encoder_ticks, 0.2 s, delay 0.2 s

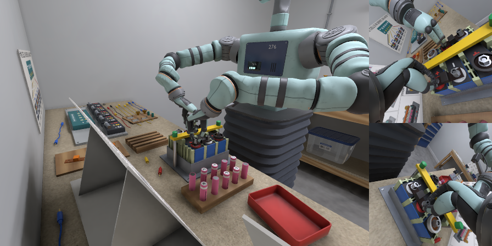R joints 68 43 -73 91 128 -70 -41, 419 -52 124, 0 -1 -100, -35 94 -1, 1, tips 13 30 104, 14 51 105, 5 37 55. L joints 58 43 -61 96 93 -63 6, 470 55 123, 0 2 -100, -35 94 2, 0, tips 12 -31 104, 15 -51 105, 5 -37 54. Torso joints 351. Base. Camera 822 482 378, -54 -77 -34, -82 57 2
2821,2542,1221,3088,3504,1247,1584,1,13,30,104,14,51,105,5,37,55,2714,2541,1356,3144,3109,1330,2115,0,12,-31,104,15,-51,105,5,-37,54,351,0,0,2048

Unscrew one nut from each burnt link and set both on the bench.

2875,2401,1211,2882,3730,865,1287,0,13,34,103,14,46,104,5,37,55,2678,2517,1349,3279,2751,1150,2849,0,14,-35,103,15,-47,104,6,-37,53,353,0,0,2048
